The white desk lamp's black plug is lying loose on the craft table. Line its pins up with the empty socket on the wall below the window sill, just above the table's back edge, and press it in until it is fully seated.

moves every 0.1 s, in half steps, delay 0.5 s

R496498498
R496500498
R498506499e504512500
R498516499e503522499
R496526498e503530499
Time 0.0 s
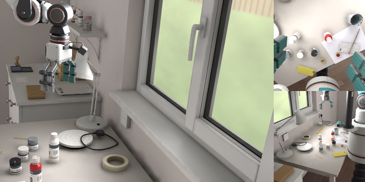C520 R442603533500600500463500407120e349470540

R496532498e504536500
R496540498e507542499
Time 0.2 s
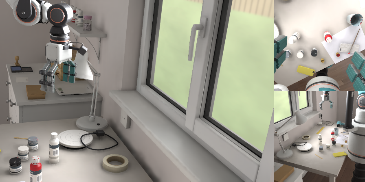C520 R442603533500600500463500407120e350470540

R498546499e509544499
R498540499e507542499
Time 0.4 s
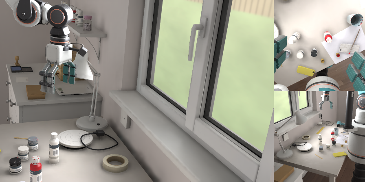C520 R442605533500600500463500407120e350473540

R496538498e504542500
R496538498e503542499
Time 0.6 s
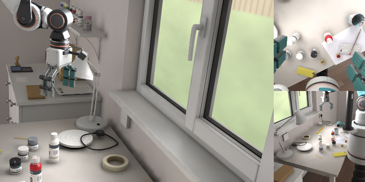C520 R442608533500600500463500407120e350474540

R496534498e503540499
R498534499e503540499
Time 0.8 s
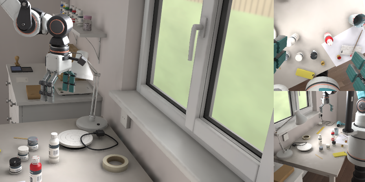C520 R442614533500600500463500407120e350479539

R496534498e503540499
R496538498e504540500
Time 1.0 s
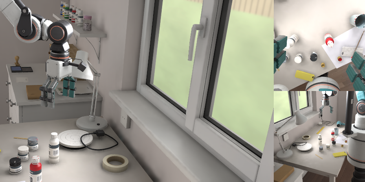C520 R442618533500600500463500407120e351484539

R496536498e504540500
R498534499e502540501
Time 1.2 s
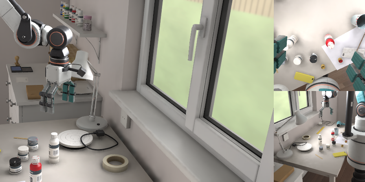C520 R442624533500600500463500407120e351490539

R498536499e504542500
R498536499e503542499
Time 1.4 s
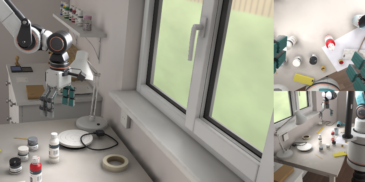C520 R442627533500600500463500407120e351492539

R498536499e503542499
R496538498e503542499
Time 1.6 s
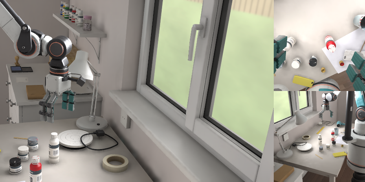C520 R442632533500600500463500407120e351497539

R496538498e504542500
R498538499e503542499
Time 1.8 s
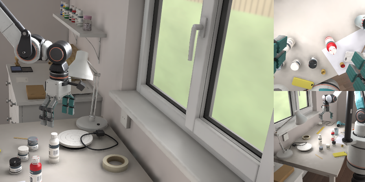C520 R442636533500600500463500407120e351501539

R498536499e503540499
R496532498e500538500
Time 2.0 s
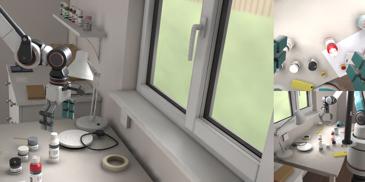C520 R442640533500600500463500407120e351506539

R496534498e503540499
R498538499e503542499
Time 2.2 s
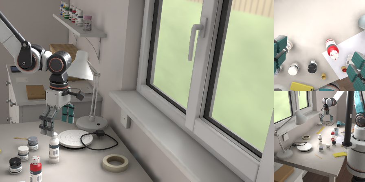C520 R442645533500600500463500407120e351510539

R498536499e504542500
R498532499e498540499
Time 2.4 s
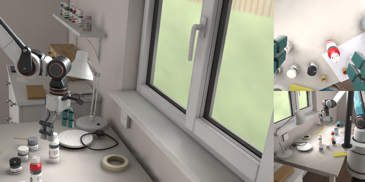C520 R442650533500600500463500407120e351515539

R496526500e496538500
R496518498e496530500
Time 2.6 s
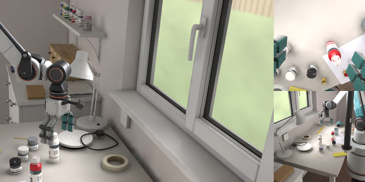C520 R442654533500600500463500407120e351519539

R498510499e500516500
Re506506500
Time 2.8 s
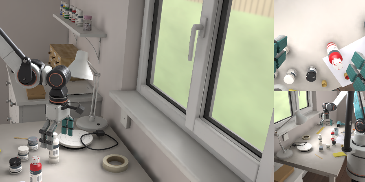C520 R442659533500600500463500407120e351526539

hold
hold
